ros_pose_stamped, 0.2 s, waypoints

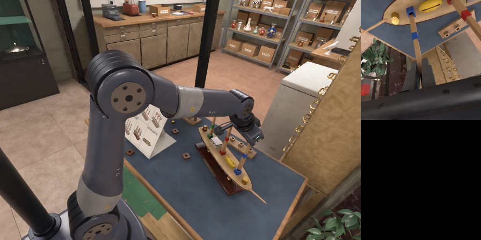R 580 -167 1032, 50 -21 -84, 38 92 0, 8. Base. Camera 18 -305 1506, 59 52 -62, 70 -71 8
pose: {position: {x: 0.5796, y: -0.1672, z: 1.0321}, orientation: {x: 0.187, y: 0.941, z: -0.056, w: 0.276}}
gripper: {position: 0.0079}
base: {forward: 0.0000, left: 0.0000, turn_left: 0.000}

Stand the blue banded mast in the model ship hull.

pose: {position: {x: 0.5791, y: -0.1670, z: 1.0245}, orientation: {x: 0.181, y: 0.945, z: -0.050, w: 0.267}}
gripper: {position: 0.0000}
base: {forward: 0.0010, left: -0.0006, turn_left: 0.000}
